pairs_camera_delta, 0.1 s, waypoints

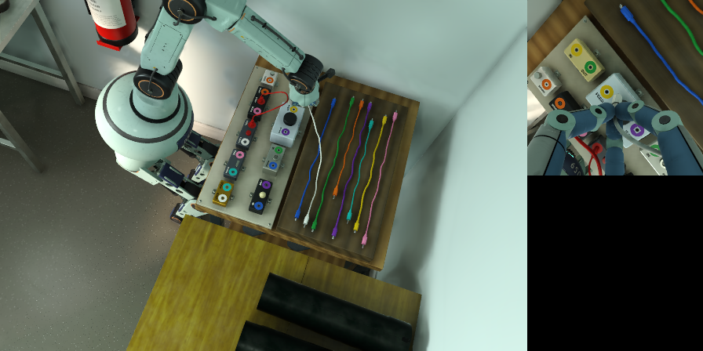R 124 -237 1491, 6 13 99, 1 99 -13, 1, tips 0 -9 146, 7 4 146, -7 3 146. Base. Camera 2196, 8 -42 -90

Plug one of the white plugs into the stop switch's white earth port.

position x=-30 y=+11 z=-8 rotation rx=-6.1 ry=-3.0 rz=-2.3 grip=-1 thumb thumb_x=+0 thumb_y=+7 thumb_z=-4 index index_x=-10 index_y=-5 index_z=-6 middle middle_x=+11 middle_y=-5 middle_z=-6 | base forward=-1 left=+0 turn_left=+0.0
